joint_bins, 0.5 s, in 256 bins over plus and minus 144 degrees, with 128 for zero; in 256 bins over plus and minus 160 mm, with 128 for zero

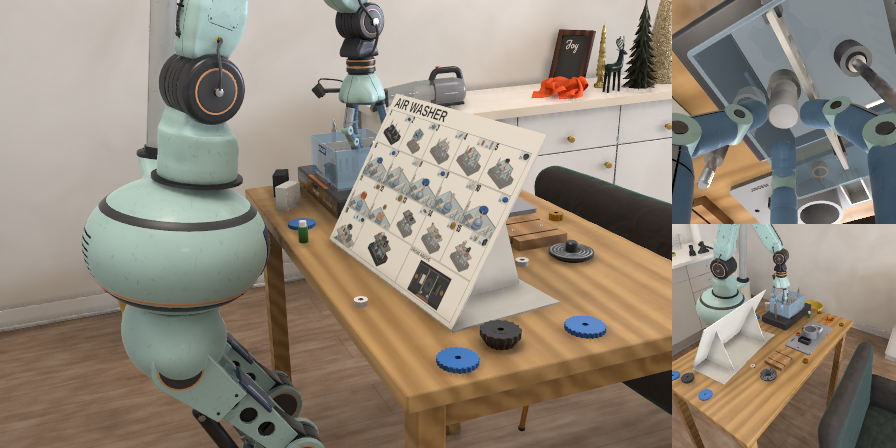R joints -18 6 132 -5 34 -12, 307 102 137, -1 -1 -100, 83 55 -1, 26, tips 0 -21 147, 18 10 146, -18 11 147. Torso joints 259. Base. Camera -198 -1307 496, 28 90 -34, 95 -31 -4

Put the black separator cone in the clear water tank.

128 122 125 129 136 127 48 128 128 128 128 128 128 128 128 128 128 128 128 128
